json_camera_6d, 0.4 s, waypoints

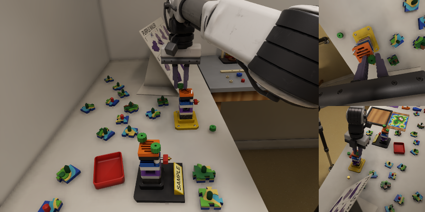R 67 -69 606, 5 86 52, -99 -5 16, 18. Base. Camera 386, -5 -86 -51
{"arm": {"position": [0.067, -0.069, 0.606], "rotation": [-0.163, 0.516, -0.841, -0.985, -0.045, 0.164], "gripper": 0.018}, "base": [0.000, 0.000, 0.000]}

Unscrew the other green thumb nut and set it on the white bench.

{"arm": {"position": [0.067, -0.071, 0.605], "rotation": [-0.329, 0.501, -0.800, -0.943, -0.135, 0.303], "gripper": 0.033}, "base": [0.000, 0.000, 0.000]}
